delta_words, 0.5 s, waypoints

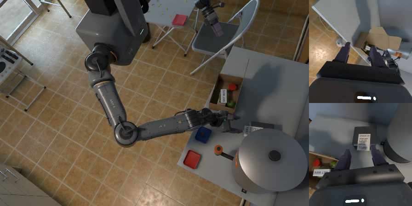R 188 1052 357, 78 63 -1, -1 0 -100, 60. L 171 1000 907, 40 64 -65, 8 -73 -67, 60. Base. Camera 1217, -19 88 43, 98 22 0

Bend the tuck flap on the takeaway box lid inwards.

R right 8 up 4 ccw 3 tipleft 1 L right 18 up 38 near 118 tipnear 14 ccw 17 tipleft 12 B500500500
